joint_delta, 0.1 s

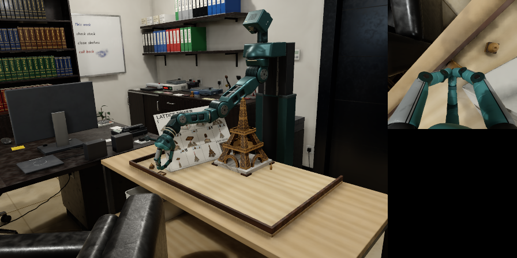R joints 4 56 38 15 -42 150, 774 -44 56, 27 -10 -96, -93 -29 -23, 0, tips 0 -8 152, 7 4 152, -7 4 153. Torso joints 559. Base. Camera 1519 1058 594, -64 -72 -26, -74 67 -4

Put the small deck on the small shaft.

R500505459512535485501t500503499i496498498m504497497 B500500500
